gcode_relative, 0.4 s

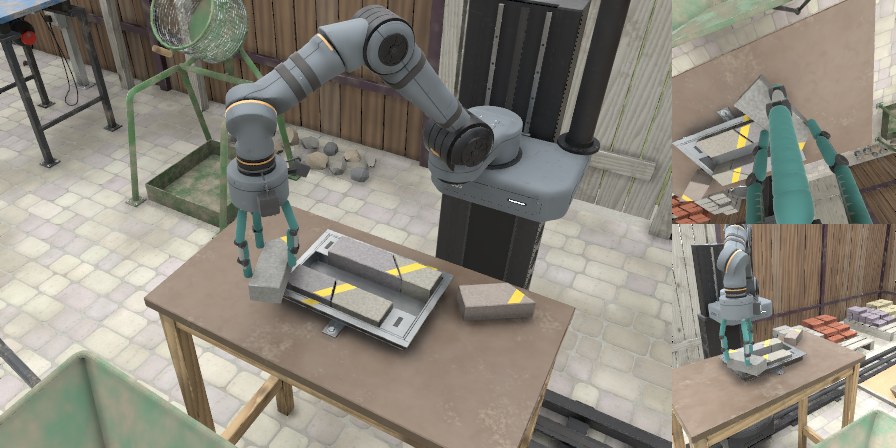R 552 -243 110, 2 0 -100, 36 -93 1, 80. Camera 1208 308 853, -67 -41 -62, -51 86 -2

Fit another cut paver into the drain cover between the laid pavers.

G91 G1 X-44.3 Y34.5 Z-0.3 A0.1 B0.2 C-36.1 S71.0
